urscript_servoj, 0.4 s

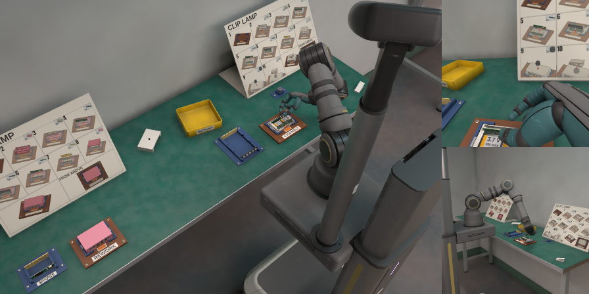R joints 22 61 -33 103 -81 -80 94, 424 -170 54, 9 76 -65, 98 -19 -9, 7, tips 12 25 104, 13 52 105, 6 36 62. Torso joints 578. Base. Camera -338 738 1252, 50 -40 -77, -63 -77 -1
servoj([0.3796, 1.0726, -0.5809, 1.7927, -1.4169, -1.3951, 1.6440])
rq_move(234)
set_thumb([0.012, 0.025, 0.104])
set_index([0.013, 0.052, 0.105])
set_middle([0.006, 0.036, 0.062])
set_torso([0.578])
set_base([0.000, 0.000, 0.0000])

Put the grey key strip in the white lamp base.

servoj([0.3403, 1.0407, -0.5764, 1.8616, -1.4165, -1.3782, 1.6164])
rq_move(236)
set_index([0.013, 0.053, 0.105])
set_middle([0.005, 0.036, 0.062])
set_base([0.000, 0.000, -0.0004])
